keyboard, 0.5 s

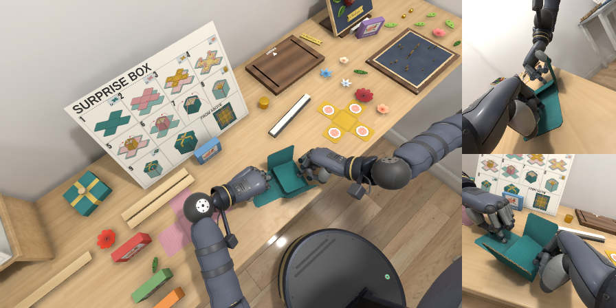R 166 637 215, -44 89 -13, -56 -16 81, 0, tips 21 44 80, 17 47 124, 6 44 75, -10 40 66, -22 39 59. L 62 644 180, 44 86 25, -75 51 -42, 0, tips 21 -45 81, 17 -51 125, 6 -43 75, -10 -40 66, -23 -39 60. Base. Camera 653, -6 91 41, 100 6 0

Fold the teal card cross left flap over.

R> d2 f5 w1 L> r20 w1
